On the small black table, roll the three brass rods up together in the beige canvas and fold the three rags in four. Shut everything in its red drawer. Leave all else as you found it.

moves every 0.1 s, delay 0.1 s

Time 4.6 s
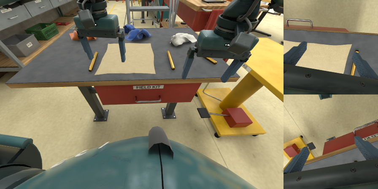C548 R549556315501600500401501512110e613512278 L469552337500600500401500513110e403509303 E507549

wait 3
R500501500e501498500 L500501500e499498500
Re501496500 Le499496501
Re501495501 Le499495501
Re501494501 Le498494501
Re502493501 Le498493501
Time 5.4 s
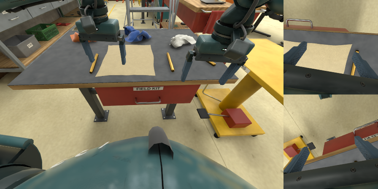C548 R549559315501600500401501512110e613514278 L469556337500600499401500513110e403511303 E507549

Re502492501 Le498492501
Re502492501 Le498491501
Re502491501 Le498490501
Re502490501 Le498489501
Re502489501 L500501500e498489502
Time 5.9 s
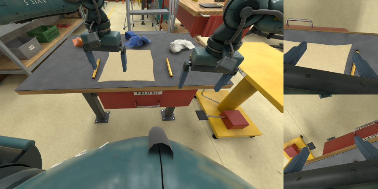C548 R549568315501600500401501512110e614518279 L469564337500600500401500513110e402514304 E507549

Re501488501 Le499488502
R500501500e501489501 Le499488502
Re501490502 Le499489502
Re501488502 Le499488502
R500500500e501488502 Le499488502
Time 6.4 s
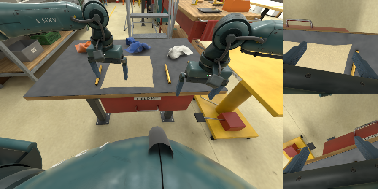C548 R549579315501600500401501512110e615522279 L469575337500600499401501513110e401519305 E507549

Re501488502 Le499488502
Re500487502 Le500487502
Re500488502 Le500487502
Re500489502 Le500487502
Re500488502 Le501487502
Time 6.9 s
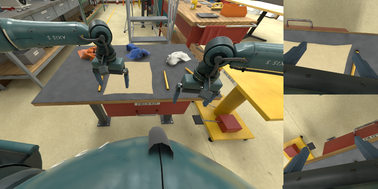C548 R549591315501600500401501512110e615528281 L469587337501600499401501513110e401523306 E507549

Re499489502 L499501500e501489502
Re499490502 Le501490502
Re499490502 Le501489502
Re499489502 Le501488502
Re499489502 L500499500e502488503
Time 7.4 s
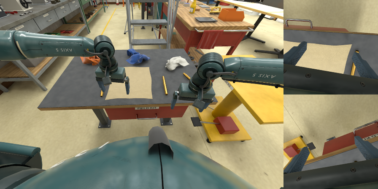C548 R549600315501600500401501512110e615532281 L469596337501600499401501513110e401528307 E507549

Re499489502 Le502489502
R500499500e499491502 Le502491502
Re498494502
hold
Re499496501 Le502496501
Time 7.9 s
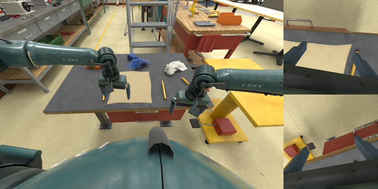C548 R549609315501600500401501512110e614536282 L469606337501600499401501512110e402532308 E507549

Re500496501 Le502496501
hold
hold
hold
hold
B501500500
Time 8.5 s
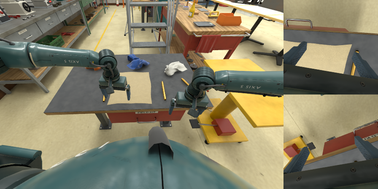C548 R549610315501600500401501512110e614536283 L469607337501600499401501512110e402532308 E507549

B508503504
B520507512
B534512520
L499501502 B546516526
B552519530
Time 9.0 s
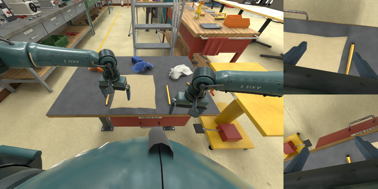C548 R549610315501600501401501512110e614537283 L469607337501600500401501512110e402532308 E507549

B554519531
B552518530
B546516527
B535513521
R500499499 B522508513
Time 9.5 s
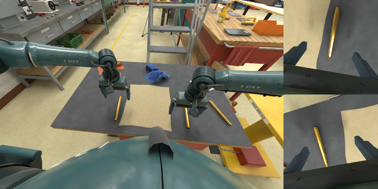C549 R549610315501600500401501512110e614536282 L469607337501600499401501512110e402531307 E507549

B508503505
hold
hold
hold
hold
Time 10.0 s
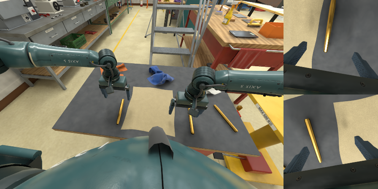C548 R549610315501600500401501512110e614536283 L469607337501600499401501512110e402532308 E507549

hold
R503500500500499500460 L500500499500500500460
R517500501500497500460 L501503498500499500460
R533501502500494500460 L501505496500499500460
R540501503500493500460 L502506494500499500500
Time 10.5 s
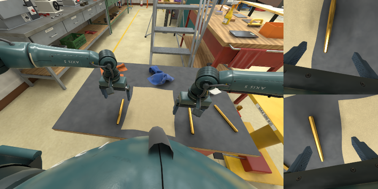C548 R554610316501600500400501509091e616536281 L469608336501600499401501512110e402532308 E507549

R541501503500492500460 L502506494
R541501503500492500462 L501507494500499500500
R541501503500493500500 L501507494500499500460
R540500503500493500500 L502506494500499500460
R541500503500492500500 L502506495500499500460
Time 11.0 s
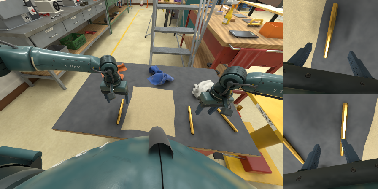C548 R576611317500600500400500494046e626537266 L470611333501600499400501510082e402533308 E507549

R541501503500492500500e508498479 L502506495500498501462
R539502502500493500500e507497482 L502506495
R535505503501494500500 L502506494500499500500
R531509502501495500500 L501506494
R530511502500495499500 L501506494501499500500
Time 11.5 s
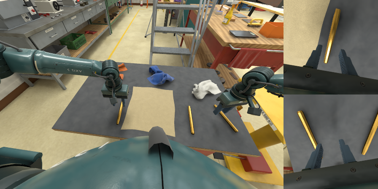C548 R597612319499600500402499481040e631536255 L471614330500600500400500508040e403535309 E507549

R527511502500496499500 L501506495501498500500
R517507501 L501504497500499500500
R505502500500499500500
L500500500
hold
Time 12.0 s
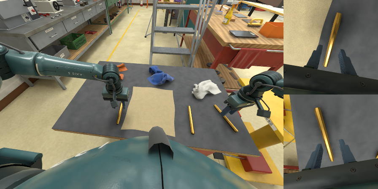C548 R606616319500600500403500476040e632538252 L472616328500600500400500506040e403536309 E507549

R501501500 L500501500
R503504500 L500505500
R505508499 L500509500
R506509498 L500511500
R506510499 L500511500
R504512499 L500511500
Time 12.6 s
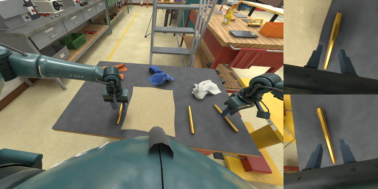C548 R608619319500600500403500476040e632539252 L472619328500600500400500506040e404538309 E507549

R501513500 L500511500
R500510500 L499509500
R500506500 L499506500
R500505500 L500505500
R499505500 L500505500
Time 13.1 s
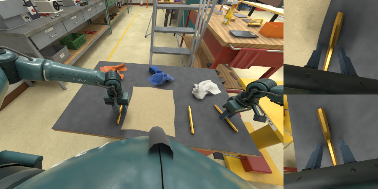C548 R609624318500600500403500476040e631540253 L472625328500600500400500506040e405540310 E507549

hold
hold
hold
R500500500500500500494 L500500500500500500494
hold
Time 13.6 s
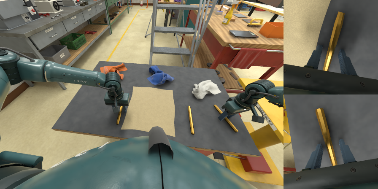C548 R609626318500600500403500476038e631541253 L472625328500600500400500506038e405541310 E507549

hold
R500500500500500500494 L500500500500500500494
hold
R500500500500500500494 L500500500500500500494
hold
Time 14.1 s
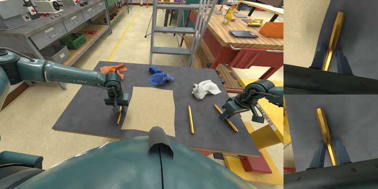C548 R609626318500600500403500476022e631541253 L472625328500600500400500506022e405541310 E507549

R500500500500500500494 L500500500500500500494
hold
R500500500500500500494 L500500500500500500494
hold
hold
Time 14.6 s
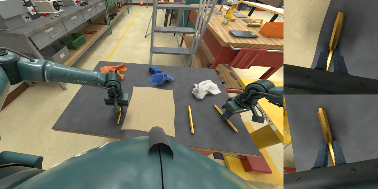C548 R609626318500600500403500476015e631541253 L472625328500600500400500506014e405541310 E507549

hold
R500500500500500500495 L500500500500500500495
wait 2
R497496500500501500500
R495492499500502500500
R493489500500502500500
R491489500500503500500
R481492498500506500500
R469496497500510500500
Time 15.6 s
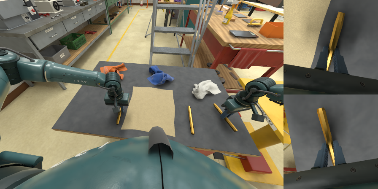C548 R606622318500600500402500480015e631540253 L472625328500600500400500506014e405541310 E507549

R463499497500512500500e495499514
R463499497500512500500e494497516
R464499497500512500500
R463499497499512501500
R464499497499512501500
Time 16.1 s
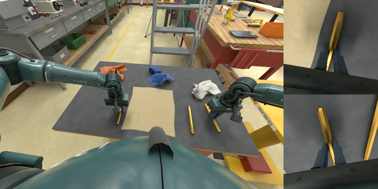C548 R588621317501600500400501501015e629540260 L472626328500600500400500506014e405541310 E507549

R466499497500511500500
R476501498500507500500
R486503499500504500500
R492505500
R493505500
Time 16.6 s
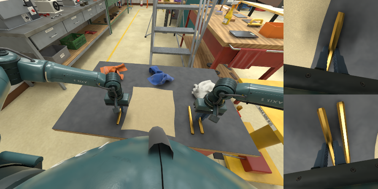C548 R572622315500600500401500517015e624542269 L472626328500600500400500506014e405541310 E507549

R496505500
R499504500
R500504500
R500504500
R500502500500501500500
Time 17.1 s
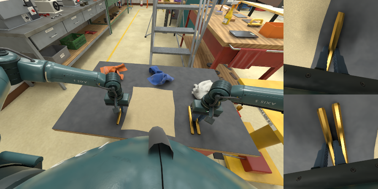C548 R571625316500600500401500517015e624543270 L472626328500600500400500506014e405541310 E507549

hold
hold
R500500500500500500510
R500500500500500500506
hold
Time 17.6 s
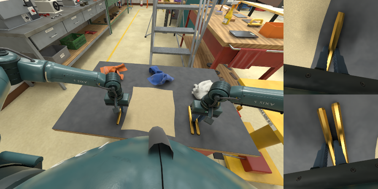C548 R571626316500600500402500518024e623543270 L472626328500600500400500506014e405541310 E507549

R500496500
R500491500
R500489500
R500490500500500500540
R499494500500500500540
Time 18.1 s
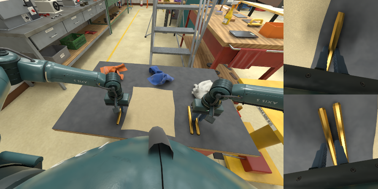C548 R571622316500600500402500518021e624541269 L472626328500600500400500506014e405541310 E507549

R497497500500500500539
R496499501
R496499501
R496499501
R496499501
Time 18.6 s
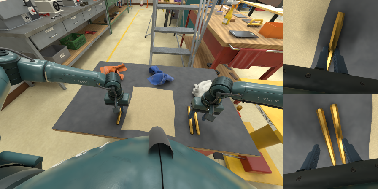C548 R569621316500600500402500518062e623541270 L472626328500600500400500506014e405541310 E507549

R496499501
R496499501
R497501500
R499503500
hold
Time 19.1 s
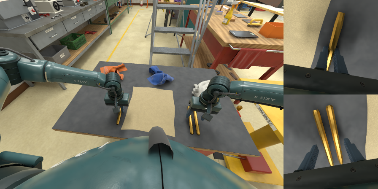C548 R567620316500600500402500518062e623541272 L472626328500600500400500506014e405541310 E507549

hold
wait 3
R501500499
Re500497500
hold
hold
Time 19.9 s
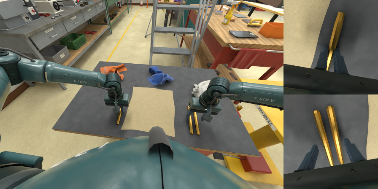C548 R568622316500600500402500518062e623542271 L472626328500600500400500506014e405541310 E507549

hold
R500505500
R500509500
R500511500
R500510500
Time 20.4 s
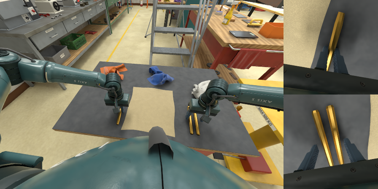C548 R568624316500600500402500518062e622542272 L472626328500600500400500506014e405541310 E507549

R499506500
hold
R500500500
R500500500500500500495
hold
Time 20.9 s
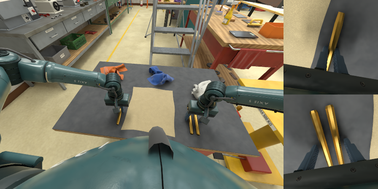C548 R568626316500600500402500518061e622543272 L472626328500600500400500506014e405541310 E507549

R500500500500500500495
hold
R500500500500500500495
hold
R500500500500500500495
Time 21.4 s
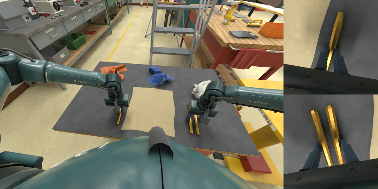C548 R568626316500600500402500518047e622543272 L472626328500600500400500506014e405541310 E507549

hold
R500500500500500500495
hold
R500500500500500500495
hold
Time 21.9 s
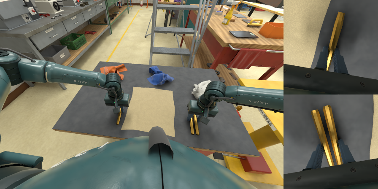C548 R568626316500600500402500518033e622543272 L472626328500600500400500506014e405541310 E507549

R500500500500500500495
hold
R500500500500500500495
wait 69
R499496501500500500504 L500497501
R498493501 L499493501
R497490502 L499490501
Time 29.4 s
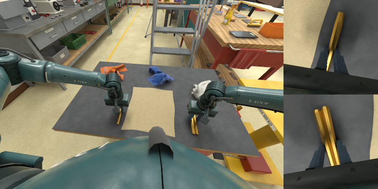C548 R567626316500600500402500518029e622543272 L471626328500600500400500506014e405541310 E507549

R496490503 L498490501500499500500
R491492506500506500500 L496492504500493500500
R485495509500513500500 L493493507500487500500
R481496511500516500500 L491494508500484500500
R481496511500517500500 L491494508500484500500
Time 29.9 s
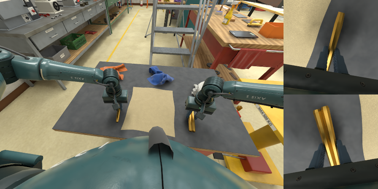C548 R562623319500600500405500530029e618543278 L469622331500600500400500493014e402539308 E507549

R481496510500516500500 L492495507500485500500
R481496510500516501500e488498514 L492495507501484500500
R481496511500516501500 L492495507501484500500e495496498
R482496511500516500500 L492494507500484500500e497495498
R482496510500515500500 L492494507500485500500
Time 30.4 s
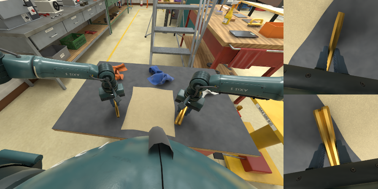C548 R552620325500600500418500558029e610542286 L465618335500600500407500464014e400537307 E507549

R481496510500515500500 L491495508500485500500
R481496511500516500500 L491495507500484500500
R482497511500516500500 L492495507500484500500
R483498510500515500500 L495496507500485500500
R483498510500515500500 L498498507500485500500
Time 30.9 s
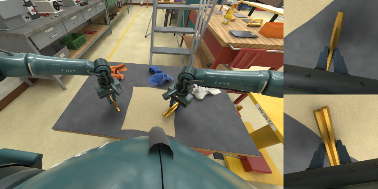C548 R543620330500600500437500578029e603544291 L461616338500600500420500440014e398537305 E507549

R482499511500515500500 L499499506501485500500
R483499511500514500500 L499499506501486500500
R483499511500514500500 L499498507500486500500
R482499511501515500500 L500498506500485500500
R482499511501515500500 L500498506500485500500
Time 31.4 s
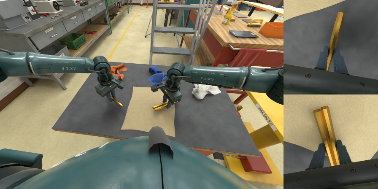C548 R533620337500600500463500593029e592546298 L460616343500600500442500419014e399537306 E507549

R483499511500515500500 L499498506500485500500
R483499511500515500500 L499498507501485500500e503497501
R483499510500514500500 L499498507501486500500e503496502
R483499510500514500500 L499498507500486500500
R483499511500515500500 L499499506500485500500
